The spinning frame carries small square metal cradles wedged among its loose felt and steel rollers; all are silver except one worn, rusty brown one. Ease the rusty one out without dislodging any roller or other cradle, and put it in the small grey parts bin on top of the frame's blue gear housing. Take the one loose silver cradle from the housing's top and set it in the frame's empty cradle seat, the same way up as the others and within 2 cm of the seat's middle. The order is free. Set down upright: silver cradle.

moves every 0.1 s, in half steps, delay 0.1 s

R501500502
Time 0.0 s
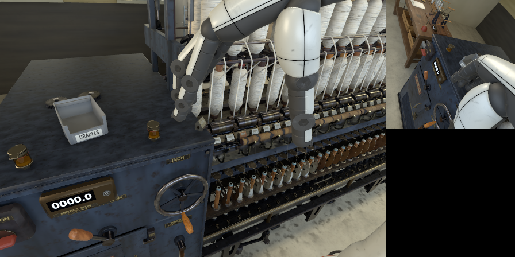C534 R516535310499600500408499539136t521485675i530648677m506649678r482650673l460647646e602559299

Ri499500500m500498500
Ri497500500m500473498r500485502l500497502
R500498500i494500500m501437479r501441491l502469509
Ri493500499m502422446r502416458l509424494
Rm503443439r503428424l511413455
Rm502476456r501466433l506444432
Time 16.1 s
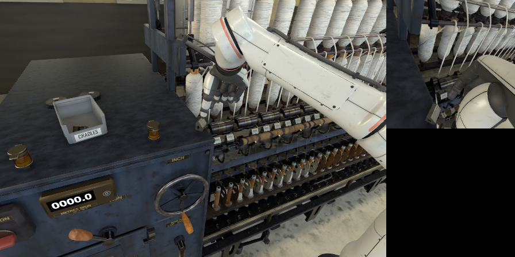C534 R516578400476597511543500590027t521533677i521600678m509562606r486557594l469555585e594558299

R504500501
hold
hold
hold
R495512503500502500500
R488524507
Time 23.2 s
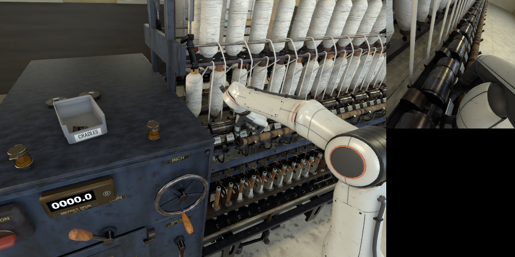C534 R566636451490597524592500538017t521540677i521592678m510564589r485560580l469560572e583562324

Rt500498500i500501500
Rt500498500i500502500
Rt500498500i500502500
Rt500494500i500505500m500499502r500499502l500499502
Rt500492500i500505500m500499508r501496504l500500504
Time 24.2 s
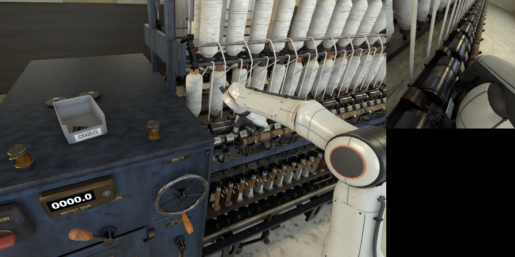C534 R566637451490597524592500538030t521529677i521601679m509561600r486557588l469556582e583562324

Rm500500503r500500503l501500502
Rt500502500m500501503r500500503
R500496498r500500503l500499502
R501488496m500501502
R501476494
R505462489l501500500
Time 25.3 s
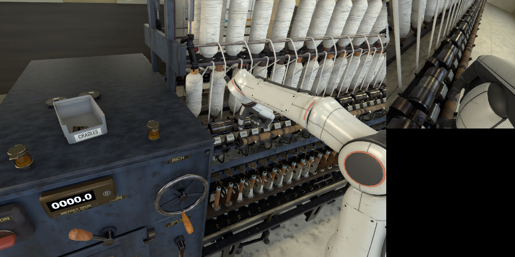C534 R569622445490597524592500538027t521533677i521601679m509561605r486557593l470556585e586560317

R515460464
R510474476500500500500
R505488489
hold
hold
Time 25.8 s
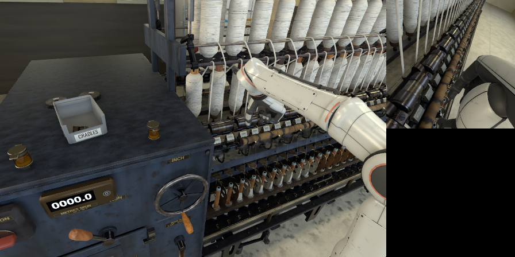C534 R572612437490596525592500539027t521533677i521601679m509561605r486557593l470556585e590559309

hold
hold
hold
hold
hold
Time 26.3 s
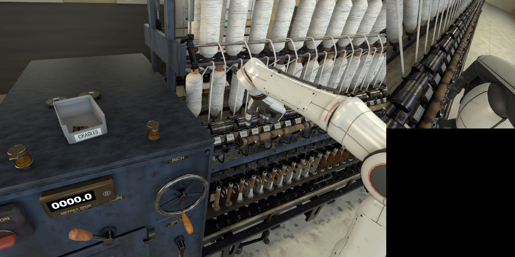C534 R572612437490596524592500538027t521533677i521601679m509561605r486557593l470556585e589559309

hold
hold
hold
hold
hold
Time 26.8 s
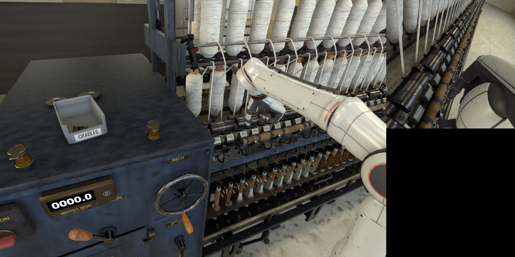C534 R572612437490596524592500538027t521533677i521601679m509561605r486557593l470556585e589559309

done
